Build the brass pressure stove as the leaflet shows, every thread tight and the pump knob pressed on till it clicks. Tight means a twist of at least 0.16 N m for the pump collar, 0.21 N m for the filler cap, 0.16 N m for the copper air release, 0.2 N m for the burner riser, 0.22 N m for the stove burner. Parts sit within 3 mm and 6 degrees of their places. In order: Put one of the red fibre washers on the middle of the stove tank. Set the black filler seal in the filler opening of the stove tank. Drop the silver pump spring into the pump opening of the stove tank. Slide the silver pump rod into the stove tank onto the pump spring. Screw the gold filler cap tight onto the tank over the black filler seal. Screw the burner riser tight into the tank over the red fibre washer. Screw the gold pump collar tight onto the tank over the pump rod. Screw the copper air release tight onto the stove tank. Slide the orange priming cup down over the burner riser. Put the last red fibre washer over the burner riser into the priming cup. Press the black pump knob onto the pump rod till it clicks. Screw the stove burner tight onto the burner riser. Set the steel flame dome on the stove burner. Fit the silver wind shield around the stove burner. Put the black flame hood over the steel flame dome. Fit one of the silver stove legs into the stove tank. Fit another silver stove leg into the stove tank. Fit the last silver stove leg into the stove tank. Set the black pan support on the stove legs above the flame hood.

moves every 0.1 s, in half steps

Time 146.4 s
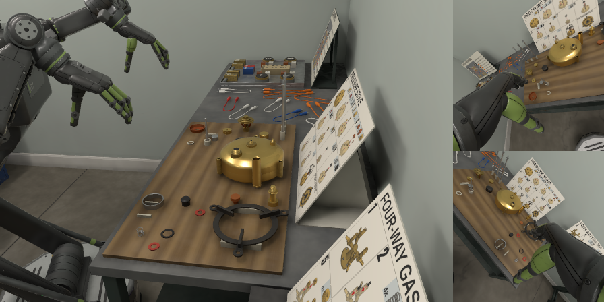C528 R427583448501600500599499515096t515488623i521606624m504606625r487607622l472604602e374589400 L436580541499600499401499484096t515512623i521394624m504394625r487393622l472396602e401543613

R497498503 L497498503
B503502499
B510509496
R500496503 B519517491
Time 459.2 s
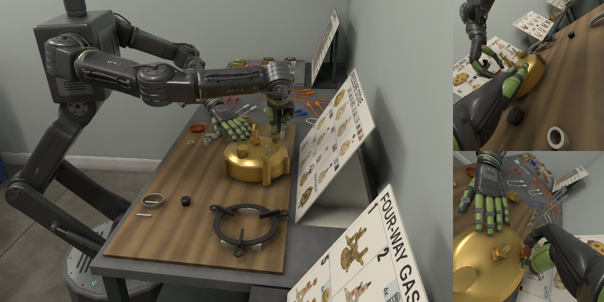C528 R530624504500600500521500598031t515523624i523570625m506570625r490540566l479539560e455574478 L495645529517593467458537583030t555396574i526356596m504346601r482355597l460377585e457598638

Lr500502502
Rt500507500i500494500m501492500
R501498501t500511500i500490500m501489500
R501498499500508500500t500511500i500490500m500490500
R501498499500536500500t500500499i500502500m499500499e473500455
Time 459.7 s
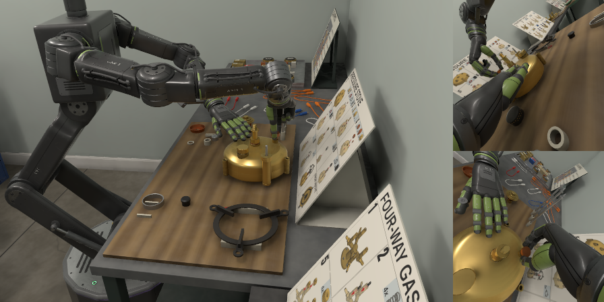C528 R530624505500600500523500597020t515528625i524563626m507563626r490540566l479539560e455574478 L495645529516593467458537583030t555396574i526356596m504346601r482355597l460377585e457598638

R500500497500562500500t501510497i499500499m499497497r500500498l500500498 Lr501502503
R499500499501574499500t502518494i498495498m500493496r500500497l501500497
R499498501501578499500t502520493i499490497m500491496
R499498501500578500500i499490497r500500497l501501497 Lr500502502
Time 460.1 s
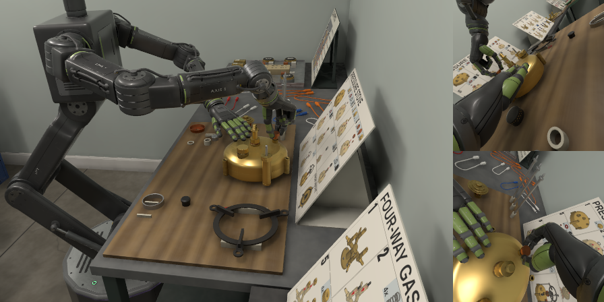C528 R530624504500600500572500569018t514531623i524565625m506563625r491540563l479539557e445574464 L495645529517593467458537583030t555396574i526356596m504346601r482355598l460377585e456598638

R500498503500576500500t503520493i498488496m499489496r500500497e477472472 Lr500503502
R500498503501576499500l500500498 Lm501528522
R500498503501576499500i498489497r500500497l500500498e497490495
R500498503500580500500 Lr501503504
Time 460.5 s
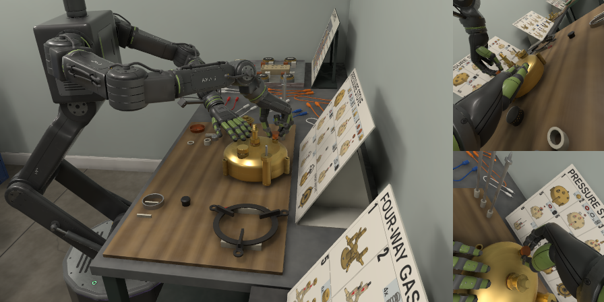C528 R530624505501600499596499527018t514530624i523564625m505562625r491540560l479540554e442570460 L495645529517593467458537583030t555396574i526356596m504346601r482356597l460377585e457598638

R500498503500586500500r499501497l500501498
R501498501500592500500
R501498501501600501500 Lr500502502
R501498501500608500500m500491497r500501499l500501499
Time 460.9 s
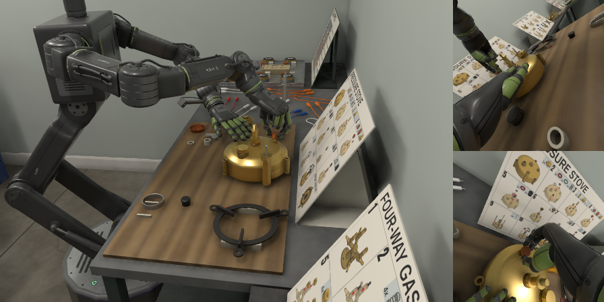C528 R530624506501600500588500453018t514530624i523563625m505561625r490541557l479541552e448570466 L495645529517593467458537583030t555396574i526356596m504346601r483355597l460377585e457598638

R501498501499612501500e557502583
R501498501499612501500
R501498501499610501500t504522493r500501499 Lr500502503
R500498500499606501500
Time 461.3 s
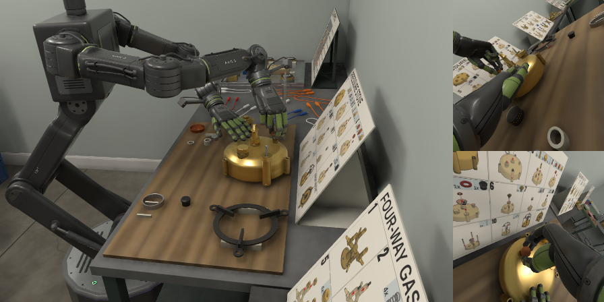C528 R531624506500600499526499404018t513530624i523562625m505561625r490542556l478541551e459572484 L495645529517593467458537583030t555396574i526356596m504346601r482355597l460377585e456597638

R500498500500590503500
R500498500501576501500 Lr500502502
R500498500500566500500
R499498499499542501500t507522493i499491497r500501499
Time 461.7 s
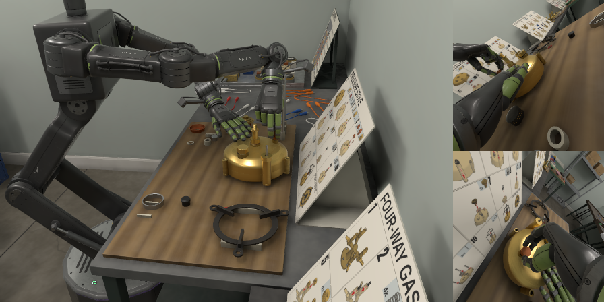C528 R532624506500600500478500402017t512530624i523562625m505562625r490542556l478541551e464572504 L495645529516593467458537583030t555396574i526356596m504346601r482355597l460377585e456597638

hold
R499498499501504501500
hold
hold
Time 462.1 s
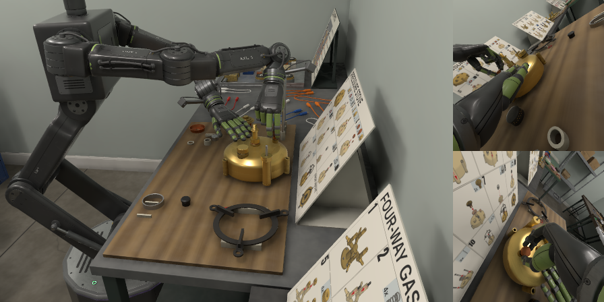C528 R531624506500600499471499404017t513530624i524563625m505562625r490543556l478541551e465572508 L495645529516593467458537583030t555396574i526356596m504346601r482355597l460377585e456597638

R500500500500500500500
hold
hold
Rt508522493
Rt507518494i498491497m500492496
